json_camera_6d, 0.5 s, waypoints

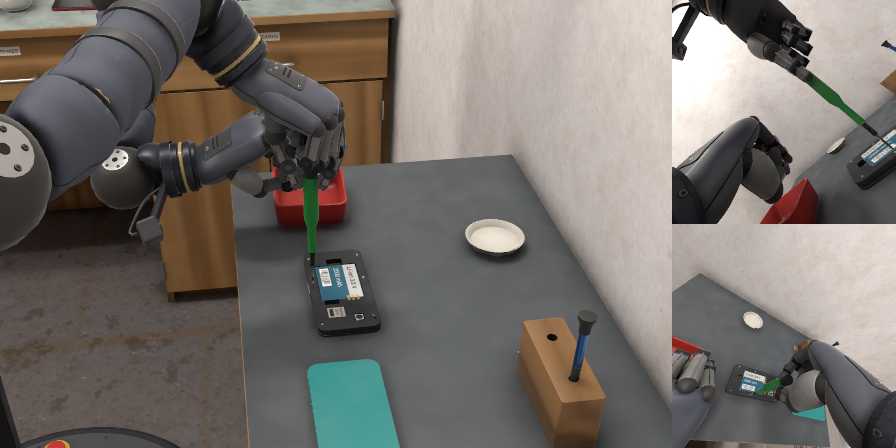R -29 -48 905, 3 85 53, 99 4 -11, 1, tips 16 37 124, 16 61 125, 7 45 63, -10 43 56, -22 42 51. L -26 -58 1037, 85 29 44, -51 69 52, 0, tips 21 -44 81, 17 -48 124, 6 -44 74, -10 -40 66, -23 -38 60. Base. Camera 1489, -1 -83 -56
{"right": {"position": [-0.029, -0.048, 0.905], "rotation": [0.115, -0.530, 0.840, 0.993, 0.038, -0.111], "gripper": 0.001, "thumb": [0.016, 0.037, 0.124], "index": [0.016, 0.061, 0.125], "middle": [0.007, 0.045, 0.063], "ring": [-0.010, 0.043, 0.056], "little": [-0.022, 0.042, 0.051]}, "left": {"position": [-0.026, -0.058, 1.037], "rotation": [0.145, 0.665, -0.733, -0.506, 0.686, 0.523], "gripper": 0.000, "thumb": [0.021, -0.044, 0.081], "index": [0.017, -0.048, 0.124], "middle": [0.006, -0.044, 0.074], "ring": [-0.010, -0.040, 0.066], "little": [-0.023, -0.038, 0.060]}, "base": [0.000, 0.000, 0.000]}

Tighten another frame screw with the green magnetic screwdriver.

{"right": {"position": [-0.028, -0.046, 0.904], "rotation": [-0.784, -0.320, 0.532, 0.620, -0.452, 0.642], "gripper": 0.000, "thumb": [0.018, 0.055, 0.117], "index": [0.019, 0.044, 0.118], "middle": [0.007, 0.045, 0.063], "ring": [-0.010, 0.042, 0.056], "little": [-0.021, 0.041, 0.051]}, "left": {"position": [-0.026, -0.057, 1.036], "rotation": [0.145, 0.666, -0.732, -0.506, 0.686, 0.524], "gripper": 0.000, "thumb": [0.021, -0.044, 0.081], "index": [0.017, -0.048, 0.125], "middle": [0.006, -0.044, 0.075], "ring": [-0.010, -0.040, 0.066], "little": [-0.023, -0.038, 0.060]}, "base": [0.000, 0.000, 0.000]}
